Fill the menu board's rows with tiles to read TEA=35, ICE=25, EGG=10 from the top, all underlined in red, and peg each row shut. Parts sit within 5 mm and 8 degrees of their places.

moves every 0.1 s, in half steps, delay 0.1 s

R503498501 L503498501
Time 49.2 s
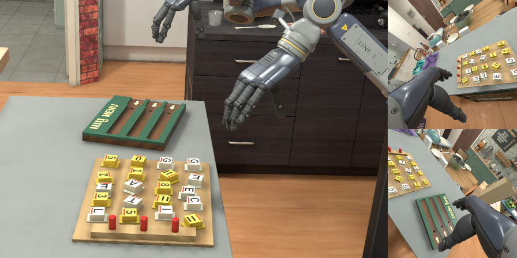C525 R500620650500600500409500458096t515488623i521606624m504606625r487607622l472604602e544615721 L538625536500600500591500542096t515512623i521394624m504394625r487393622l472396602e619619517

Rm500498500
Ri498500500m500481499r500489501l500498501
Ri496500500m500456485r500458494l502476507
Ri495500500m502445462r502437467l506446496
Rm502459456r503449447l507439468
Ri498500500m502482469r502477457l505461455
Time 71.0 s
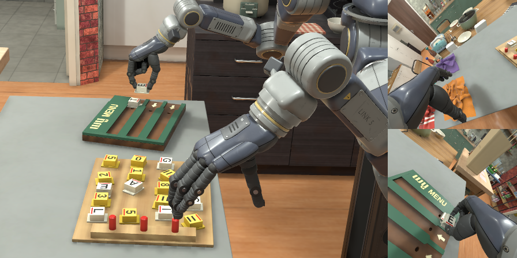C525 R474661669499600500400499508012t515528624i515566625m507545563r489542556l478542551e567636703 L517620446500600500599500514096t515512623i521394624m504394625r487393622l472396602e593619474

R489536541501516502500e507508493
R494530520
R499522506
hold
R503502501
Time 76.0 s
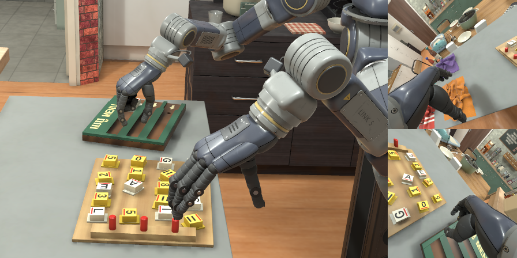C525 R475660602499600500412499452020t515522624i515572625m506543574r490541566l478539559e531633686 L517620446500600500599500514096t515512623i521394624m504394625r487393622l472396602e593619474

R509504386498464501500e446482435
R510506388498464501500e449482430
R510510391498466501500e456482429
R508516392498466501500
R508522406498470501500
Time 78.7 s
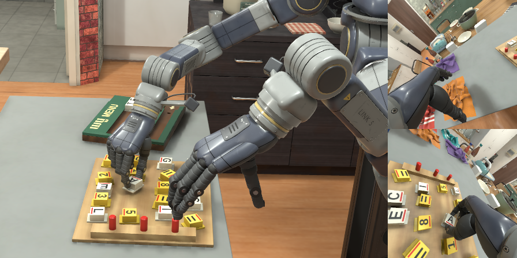C525 R478672555500600498446499416011t515529624i516567625m506543571r490541563l479539557e514628653 L516620446500600500599500514096t515512623i521394624m504394625r487393622l472396602e593619474

R501436531500510500500m500500497r500500497
R500452558500516500500m500500497l501500498e500490540
R496472584500522500500m500500497r500501497l500500498e513502561
R495486606500528500500e528514572
R498490616500532500500m500500497r500501497l500500498e541518576
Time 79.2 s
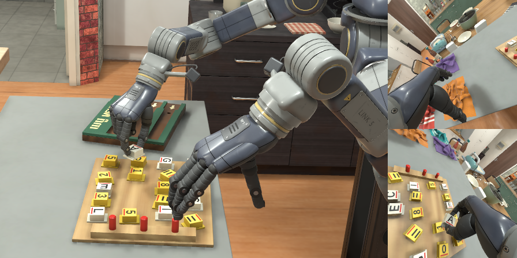C525 R477659570499600498435498424011t515529624i516567625m506543567r490541559l479540554e514625663 L517620446500600500599500514096t515512623i521394624m504394625r487393622l472396602e593619474

R497490619500534500500e548518574
R497492619502534499500m500501498r500501498l500501498e552516569
R496496622502534499500e557514565
R495496623502534499500e561514560
R496498622502534499500m500501499r500501499l500501499e564514554
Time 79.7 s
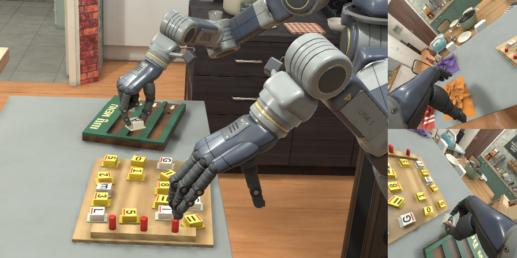C525 R476657603499600499414498450011t515529624i516567625m506544564r490542557l478541551e528631684 L517620446500600500599500514096t515512623i521394624m504394625r487393622l472396602e593619474

R495500620502534499500e565512548
R495502620500534500500e566510543
R495502620503534501500e565508537
R495504620502532499500e562508529
R495506620500532500500e561506524
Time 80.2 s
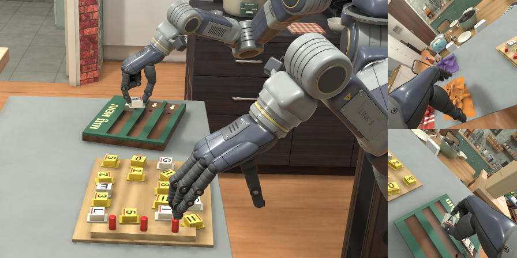C525 R474658636498600500402498480012t515529624i516567625m506545563r490543556l478542551e547634697 L517620446500600500599500514096t515512623i521394624m504394625r487393622l472396602e593619474

R495508620500534500500e558504519
R497510619502534499500e549504513
R496518610502530499500e543506508
R496526596501526502500e537508502
R498532570501520502500
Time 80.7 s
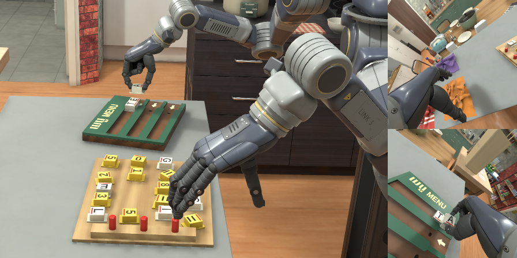C525 R472662668499600500401499511012t515529624i516567625m506545563r490543556l478542551e563636702 L517620446500600500599500514096t515512623i521394624m504394625r487393622l472396602e593619474

R501536545502514499500
R500530522
R501522504
R502510499
R503502501
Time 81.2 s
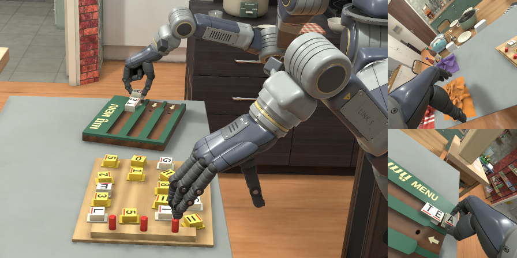C525 R472670676499600501402499519012t515529624i516567625m506545563r490543556l478542551e568639700 L516620446500600500599500514096t515512623i521394624m504394625r487393622l472396602e593619474

hold
hold
R502502499498502501500
R502506499498504501500
R502508499
R502508499500502500500
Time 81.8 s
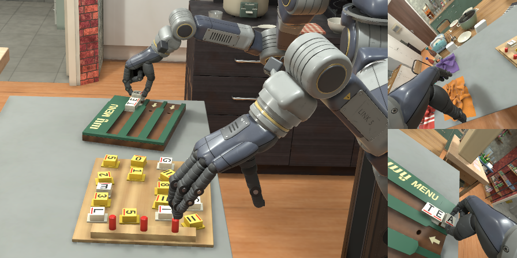C525 R472670676499600500402499521012t515529624i516567625m506545563r490543556l478542551e569640699 L517620446500600500599500514096t515512623i521394624m504394625r487393622l472396602e593619474

R503506498
R504504495
R501502490
R498502482
R497500478t503514497
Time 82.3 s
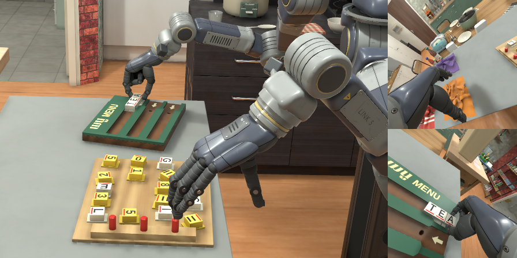C525 R472672675499600500402499522012t515529624i516567625m506545563r490543556l478542551e569641698 L517620446500600500599500514096t515512623i521394624m504394625r487393622l472396602e593619474

R496500476
R496500479
R498498482t501510497i501490497
R500500488t500503499i500497499
R498500494499500503500t499499500i500501500
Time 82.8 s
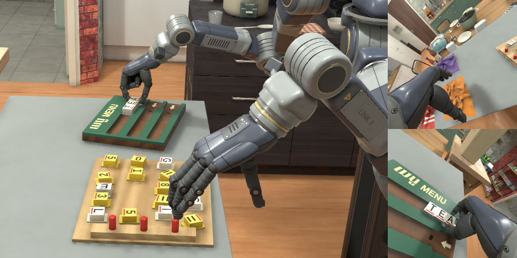C525 R470672669499600500402499522012t516529624i516567625m506545563r490543556l478542551e565642697 L517620446500600500599500514096t515512623i521394624m504394625r487393622l472396602e593619474

Rt500498500i501502500
Rt500497500i500503500
Rt500497500i500503500
Rt500498500i500502500
R503496501t500497500m500499505r500498504l501499504
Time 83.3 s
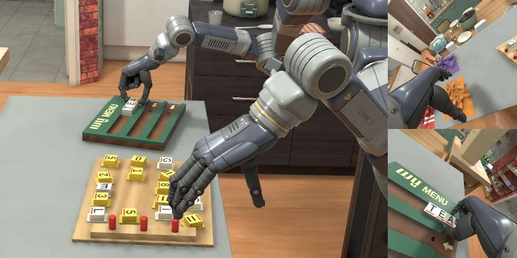C525 R470672668498600500402498522017t516525624i516570625m506545563r490543556l478542551e565643696 L517620446500600500599500514096t515512623i521394624m504394625r487393622l472396602e593619474

R503486501i499500500m500500506r500499504l500499503e492488510
R503472498m500500506r500498507l501498506e487484513
R506462484500498500500m500500506l500499503
R510458465500496500500t500499500m500500502r500500504
R517466439500492500500m500500502r500500502l500500502
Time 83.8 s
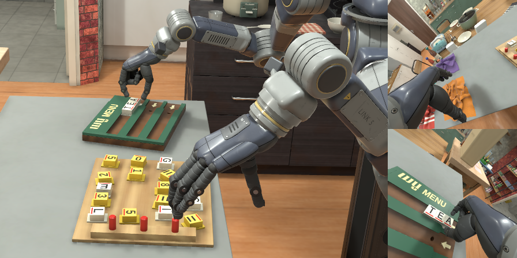C525 R471667666498600500402498521020t515523624i515571625m506545570r490540563l478539556e563640698 L517620446500600500599500514096t515512623i521394624m504394625r487393622l472396602e593619474

R525478414500488500500m500500502r500500502
R530486399500486500500m500500502e460502483
R531488394500486500500r500500501l501500502e452500479
R531490391500486500500m500499501e444502470
R533492390499486498500e439502461
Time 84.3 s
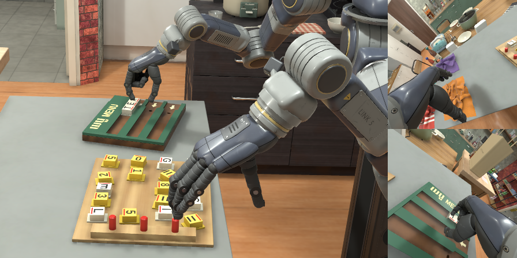C525 R477661642497600500401497510020t515522624i515571625m506544573r490541565l478539558e553640694 L517620446500600500599500514096t515512623i521394624m504394625r487393622l472396602e593619474

R531492391499486498500e437500455
R531494391500486500500m500500501e436498446
R531496391500486500500e436498439
R531496391500486500500e437496434
R531496391498486501500e440492427
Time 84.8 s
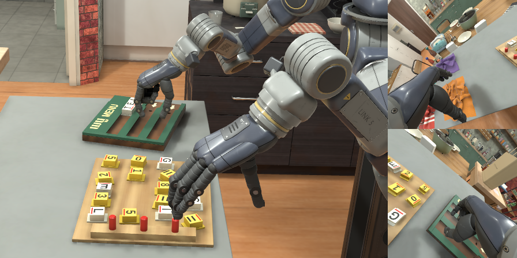C525 R486659611498600500400498497020t515522624i515571625m506543574r490541566l479539560e536640680 L517620446500600500599500514096t515512623i521394624m504394625r487393622l472396602e593619474

R531498391498486501500e446490421
R531500391499486498500e452488416
R533502390499484498500e459486412
R533502390498484501500e466484412
R531504391498486501500e474482409 L502498503
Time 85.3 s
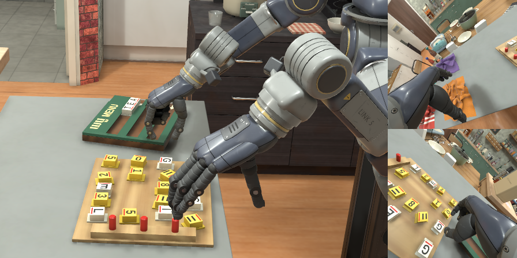C525 R494659580499600500401499483020t515522624i515571625m506543574r490541566l479539560e521637658 L517620446500600500599500514096t515512623i521394624m504394625r487393622l472396602e593619474

R531504391498486501500e483480408
R533506390498486501500e490478408
R533508390498486501500e496476410
R531508391498486501500e504476411
R532514395497486499500e512478416
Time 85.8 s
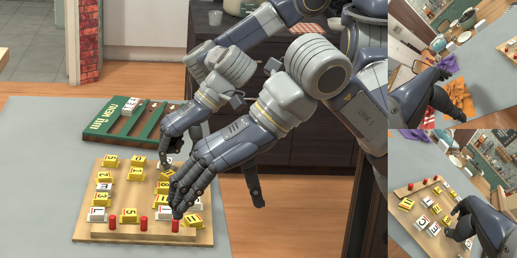C525 R503661548498600500405498470020t515522624i515571625m506543574r490541566l479539560e517631632 L517620446500600500599500514096t515512623i521394624m504394625r487393622l472396602e593619474

R529522402497486499500e518480421
R524528420498488501500
R516528441498492501500
R509522470
R505514489498498501500
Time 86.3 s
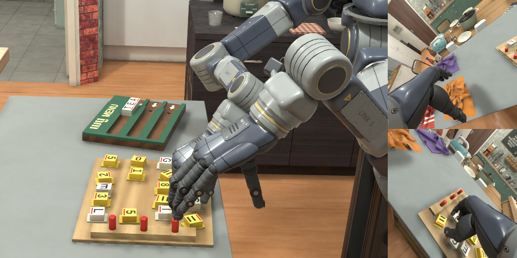C525 R510667523498600499408498460020t515522624i515571625m506543574r490541566l479539560e522627612 L517620446500600500599500514096t515512623i521394624m504394625r487393622l472396602e593619474

R502508499
hold
hold
hold
hold
hold
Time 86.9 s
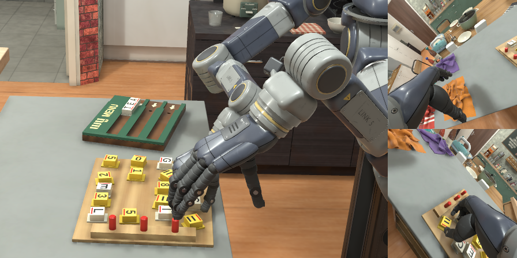C525 R510670522498600499409498459020t515522624i515571625m506543574r490541566l479539560e523627611 L517620446500600500599500514096t515512623i521394624m504394625r487393622l472396602e593619474

R502498503
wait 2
R504508502
R507518503502498499500
R504520502
R501516502t500504500i500497500
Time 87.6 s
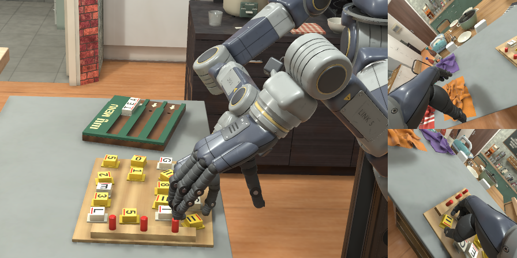C525 R511672522499600500409499458020t515522624i515571625m506543574r490541566l479539560e523628612 L517620446500600500599500514096t515512623i521394624m504394625r487393622l472396602e593619474

R502512503t500505500i500496500
R502506503
Rt500504500i500496500
Rt500504500i500496500
Rt499500500i500500501
Rt500505499i501495499m500500499l500500499
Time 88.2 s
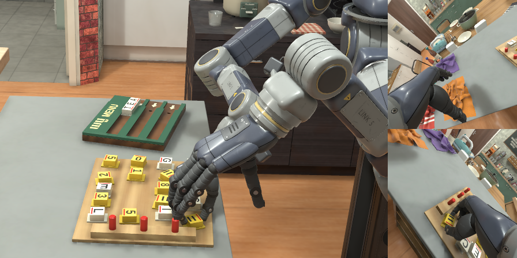C525 R511675522498600500409498458013t515527624i515568625m506543574r490541566l479539560e524629612 L517620446500600500599500514096t515512623i521394624m504394625r487393622l472396602e593619474

R501496502t501510497i502490497m500500497r500500497l500500497
R501480502t501513496i502486496
R502458503t501513496m500500497r500500497
R498440516499502498500t501514496i501487496m500500497r500500497l501501498e482478502
R494434530500504500500m500500497l501501498e477480513
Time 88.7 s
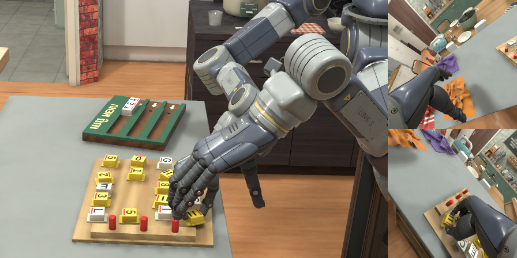C525 R511670522499600500409499458011t515528624i516566625m506543571r490540563l479539557e523628612 L516620446500600500599500514096t515512623i521394624m504394625r487393622l472396602e593619474

R489452555500506500500m500500497r500500497l500501498e479496533
R483474580500508500500m500500497r500500497l500500498e480512556
R478486601500510500500e482520574
R475486612500512500500m500500497r500501497l500500498
R473488616502514499500
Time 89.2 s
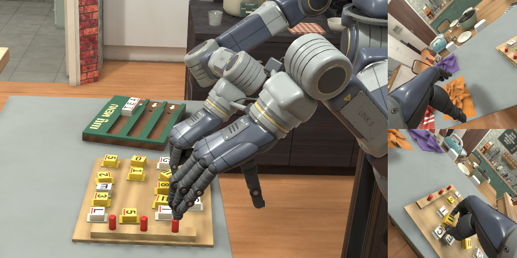C525 R507659539499600499407498464011t515528624i515566625m507544567r491540559l479540554e517628625 L516620446500600500599500514096t515512623i521394624m504394625r487393622l472396602e593619474

R473492616502514499500e502522590
R473492616500514500500m500501498r499501499l500501499e508520593
R474492617502514499500e517520592
R474494617502514499500e524518592
R473496616503512501500e532516592
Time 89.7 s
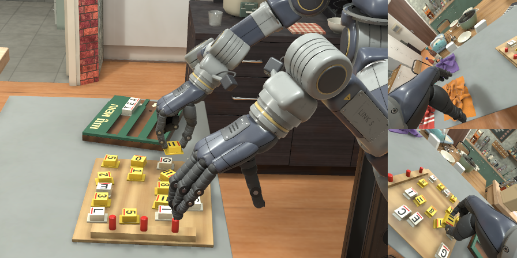C525 R499656571499600499403499477011t515528624i515566625m507544563r490542556l478541552e519635651 L517620446500600500599500514096t515512623i521394624m504394625r487393622l472396602e593619474

R473496616501512502500e539516589
R473498616500514500500e547514586
R473500616502514499500e555510581
R473500616502514499500e561506575
R474502617500514500500e567506569
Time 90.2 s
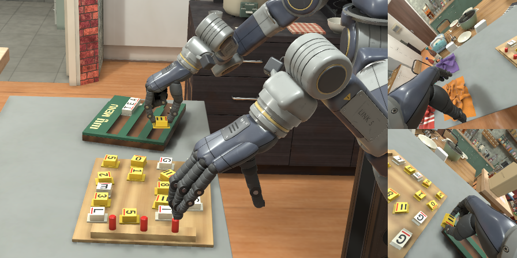C525 R490656603499600499401499490011t515528624i515566625m507545563r490542556l478542552e531640676 L517620446500600500599500514096t515512623i521394624m504394625r487393622l472396602e593619474

R474502617500514500500e569504562
R473502616502514499500e567502554
R473506616502514499500e566498545
R473508616501514502500e564498539
R473508616501512502500e560496533
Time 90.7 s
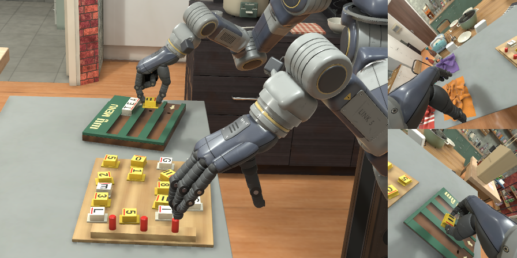C525 R482657635499600500400499503011t515528624i515566625m507545563r490542556l478542552e551641692 L517620446500600500599500514096t515512623i521394624m504394625r487393622l472396602e593619474

R474508617500512500500e550494525
R475510615500514500500e542494520
R477518606500514500500e535496513
R479528592500510500500e529498507
R485534568501508502500e524504501
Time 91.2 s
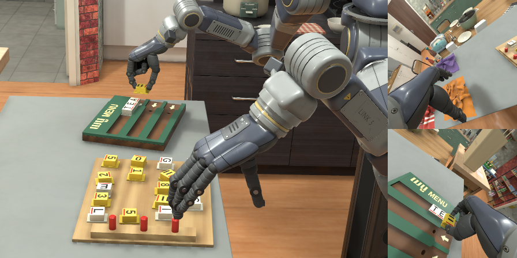C525 R474661666499600500401499515011t515528624i515566625m507545563r490542556l478542552e564639699 L517620446500600500599500514096t515512623i521394624m504394625r487393622l472396602e593619474

R491536542501506502500
R497530521
R501522504
R502510499
hold
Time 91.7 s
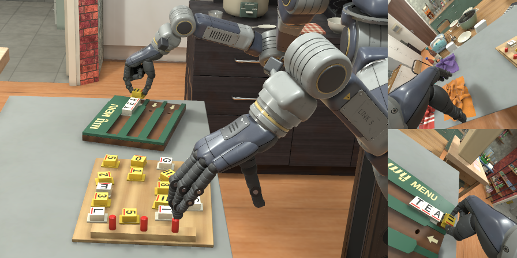C525 R472669677499600500402499519011t515528624i515566625m507545563r490542556l478542552e569641698 L517620446500600500599500514096t515512623i521394624m504394625r487393622l472396602e593619474

hold
R503500501
hold
R501502502
R502504499
R501508497
R502508499
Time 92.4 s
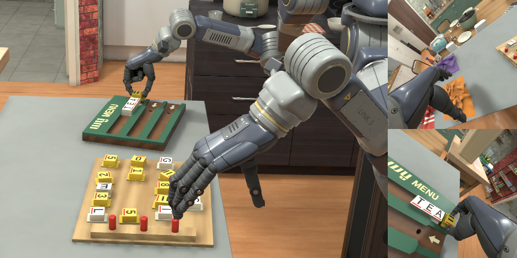C525 R472670676499600500402499519011t515528624i515566625m507545563r490542556l478542552e569642697 L517620446500600500599500514096t515512623i521394624m504394625r487393622l472396602e593619474

R502506499
R503504498
R503504491
R502502484
R498502479
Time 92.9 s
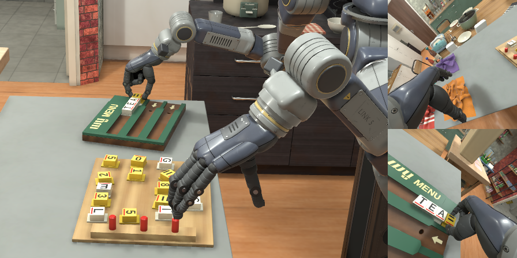C525 R472672675499600500402499519011t515529624i515567625m507545563r490542556l478542552e570643696 L516620446500600500599500514096t515512623i521394624m504394625r487393622l472396602e593619474

R496500476
R496498476
R497498481
R497500485t501506499i501493499
R499500491t500501500i500500501
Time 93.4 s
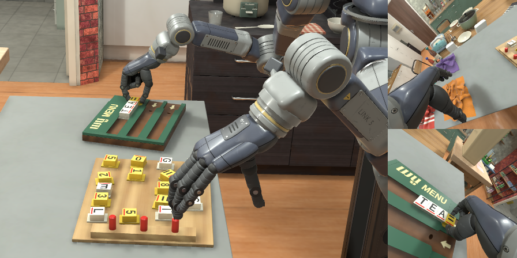C525 R470672669499600500402499519011t515529624i515567625m507545563r490542556l478542552e566644695 L516620446500600500599500514096t515512623i521394624m504394625r487393622l472396602e593619474

R499498496t500499500i500502500
Rt500498500i500503500
Rt500497500i500503499
hold
Rt500497500i500501500m500499503r500499502l500499501
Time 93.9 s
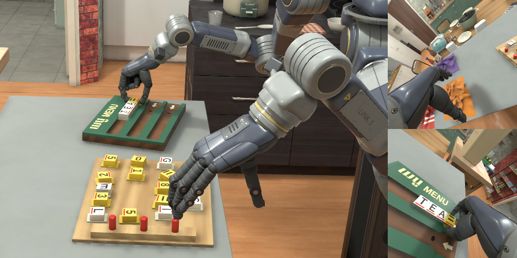C525 R470672667499600500402499519016t515526624i515571625m507545563r490542556l478542552e565644694 L516620446500600500599500514096t515512623i521394624m504394625r487393622l472396602e593619474

R504492502t500497500m500500506r500499504l500500503
R503480501m500500506l500499504e493490512
R501468490500498500500m500500506r500499506l500499502e483484514
R500458474t500499500m500499505l501498504e471484510
R499462451500498500500r500500504e460488500
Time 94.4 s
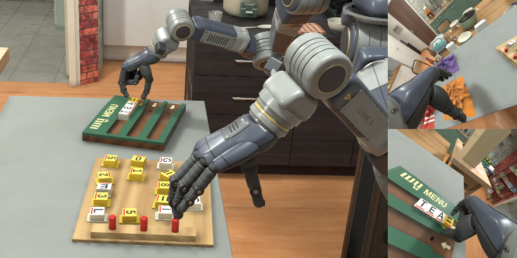C525 R470667666499600500402499518019t515523624i515571625m507544571r490540562l478540555e563642696 L517620446500600500599500514096t515512623i521394624m504394625r487393622l472396602e593619474

R496474421500496500500r500500502l501499504e447494489
R495484401500494500500m499501502r500500502e435496478
R494488389500494500500e427494469
R494490385500494500500e423492460
R494492385498494501500e423490452
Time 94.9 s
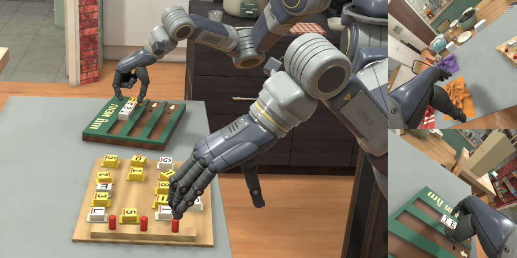C525 R469661640499600500401499514020t514522624i515572625m506544574r490540566l479539560e548640692 L516620446500600500599500514096t515512623i521394624m504394625r487393622l472396602e593619474

R495492383498494501500e423488445
R495494383500494500500e425484437
R494496385500494500500e429482429
R494498385498494501500e436480425
R495500383498494501500e445480419
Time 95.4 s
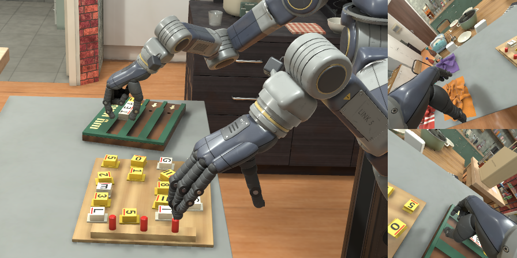C525 R467660608499600500400499508020t514522624i515572625m506544574r490540566l479539560e527636675 L516620446500600500599500514096t515512623i521394624m504394625r487393622l472396602e593619474

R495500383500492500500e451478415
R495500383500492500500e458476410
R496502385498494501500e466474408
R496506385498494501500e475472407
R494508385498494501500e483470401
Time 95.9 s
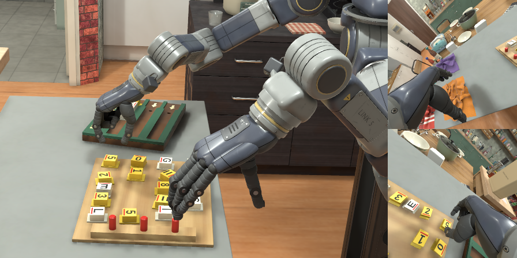C525 R465661574499600500400499502020t514522624i515572625m506544574r490540566l479539560e514629651 L517620446500600500599500514096t515512623i521394624m504394625r487393622l472396602e593619474

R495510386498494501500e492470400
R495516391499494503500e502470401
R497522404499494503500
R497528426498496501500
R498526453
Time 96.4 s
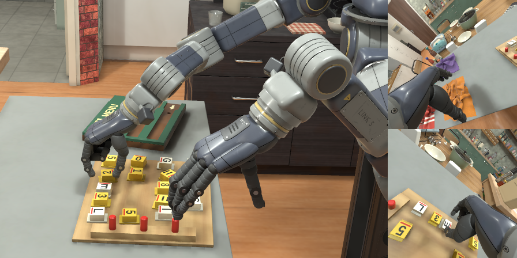C525 R464666544499600501400499497020t514522624i515572625m506544574r490540566l479539560e513621623 L517620446500600500599500514096t515512623i521394624m504394625r487393622l472396602e593619474

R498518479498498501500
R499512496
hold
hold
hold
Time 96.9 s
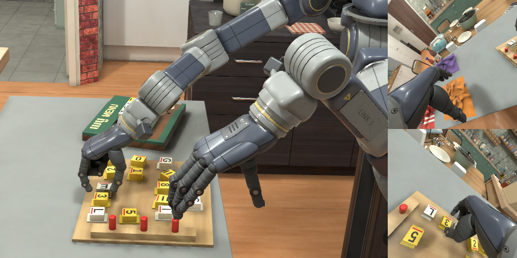C525 R463670539499600500400499496020t514522624i515572625m506544574r490540566l479539560e515620616 L516620446500600500599500514096t515512623i521394624m504394625r487393622l472396602e593619474

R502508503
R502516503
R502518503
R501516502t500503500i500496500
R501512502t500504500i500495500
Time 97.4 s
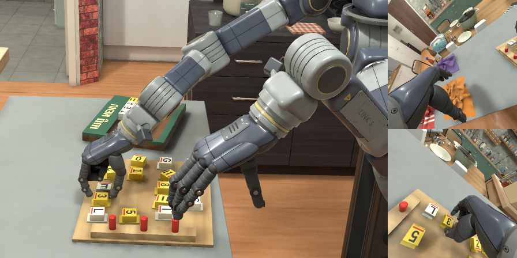C525 R463673539499600500400499496020t514522624i515572625m506544574r490540566l479539560e516621616 L517620446500600500599500514096t515512623i521394624m504394625r487393622l472396602e593619474

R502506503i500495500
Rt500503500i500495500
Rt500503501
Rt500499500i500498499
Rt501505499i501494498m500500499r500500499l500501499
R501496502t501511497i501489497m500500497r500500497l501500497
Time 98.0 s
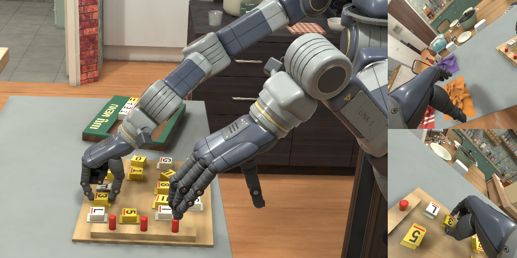C525 R463675539499600500400499496014t515526625i515567626m506544574r490540566l479539560e516622616 L517620446500600500599500514096t515512623i521394624m504394625r487393622l472396602e593619474

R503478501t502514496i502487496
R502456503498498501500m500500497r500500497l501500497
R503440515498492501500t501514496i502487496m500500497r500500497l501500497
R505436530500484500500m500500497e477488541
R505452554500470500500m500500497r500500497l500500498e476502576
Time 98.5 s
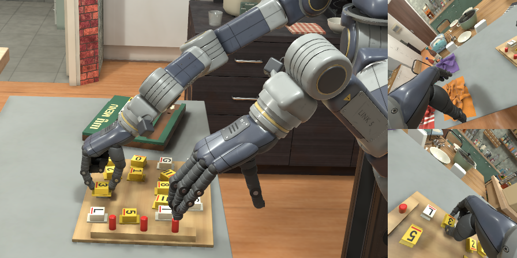C525 R463667540498600499400498493012t515527624i516565625m506544570r490540562l479539556e515620619 L517620446500600500599500514096t515512623i521394624m504394625r487393622l472396602e593619474

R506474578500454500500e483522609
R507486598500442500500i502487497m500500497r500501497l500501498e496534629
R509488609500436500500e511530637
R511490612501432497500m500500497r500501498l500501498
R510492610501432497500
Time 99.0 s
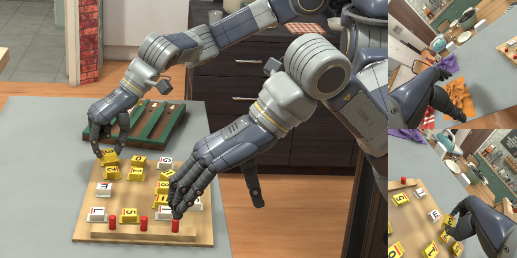C525 R464659562498600499413498451012t515527624i516565625m506544566r490540558l479540553e512626650 L516620446500600500599500514096t515512623i521394624m504394625r487393622l472396602e593619474

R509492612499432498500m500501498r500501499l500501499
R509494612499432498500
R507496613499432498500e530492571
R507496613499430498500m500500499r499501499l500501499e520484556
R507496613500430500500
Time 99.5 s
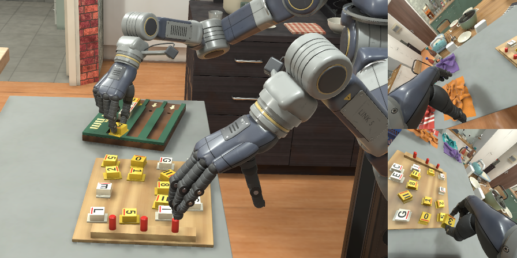C525 R467657593499600498461498408012t515527624i516565625m506545563r490541557l478541551e521628677 L517620446500600500599500514096t515512623i521394624m504394625r487393622l472396602e593619474

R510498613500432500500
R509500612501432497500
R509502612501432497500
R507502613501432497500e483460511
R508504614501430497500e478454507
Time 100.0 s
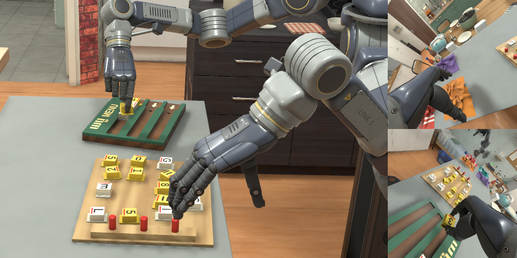C525 R469657624500600498525498403012t515527624i516565625m506545563r490542556l478542551e523623685 L517620446500600500599500514096t515512623i521394624m504394625r487393622l472396602e593619474

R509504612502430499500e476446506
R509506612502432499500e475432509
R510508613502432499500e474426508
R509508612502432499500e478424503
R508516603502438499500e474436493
